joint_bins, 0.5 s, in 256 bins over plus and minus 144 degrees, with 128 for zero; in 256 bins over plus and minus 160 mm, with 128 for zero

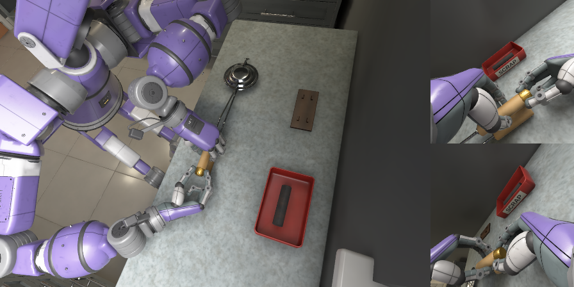R joints 81 64 -58 113 136 -27 39, 496 -71 65, -23 97 1, 91 22 -35, 18, tips 15 29 125, 23 62 125, 7 60 126, -10 41 66. L joints 141 20 -93 117 68 -94 104, 487 -18 71, 0 -1 -100, -99 -14 0, 18, tips 15 -28 124, 21 -62 126, 4 -61 125, -13 -60 121. Torso joints 294. Base. Camera 714 -174 633, -35 30 -89, 84 52 -16

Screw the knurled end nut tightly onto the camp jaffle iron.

145 127 117 124 121 112 165 1 130 143 124 128 121 126 128 120 125 128 128 124 128 128 128 128 128 128 128 10 128 128 128 128 128 128 128 128 128 128 128 128 128 128 128 128
